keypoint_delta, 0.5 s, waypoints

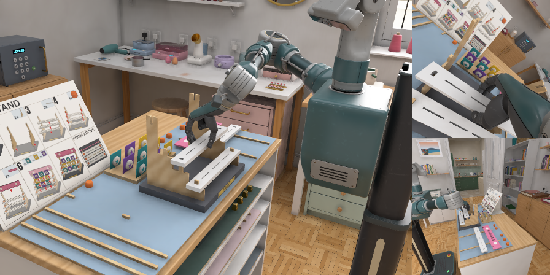R 7 479 1056, 2 100 2, -89 1 46, 38, tips 15 21 124, 24 74 125, 6 74 125, -10 42 56, -22 42 51. Base. Camera 624, 2 40 92, 100 -4 0

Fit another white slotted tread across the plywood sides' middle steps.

R500508500487500507513500493t503531490i498483496m500483494r501499501l501500500 B500500500
